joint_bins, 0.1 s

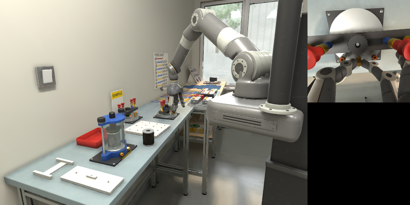R joints 27 50 2 84 -18 52 40, 633 -279 909, 1 -4 -100, 24 -97 4, 6, tips 0 -15 174, 30 99 174, 0 14 177, -30 103 173. Torso joints 828. Base. Camera -173 772 1257, 67 -71 -22, -73 -69 -3

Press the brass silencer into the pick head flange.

128 128 128 128 128 128 128 0 128 128 128 128 128 128 128 128 128 128 127 129 128 128 128 128
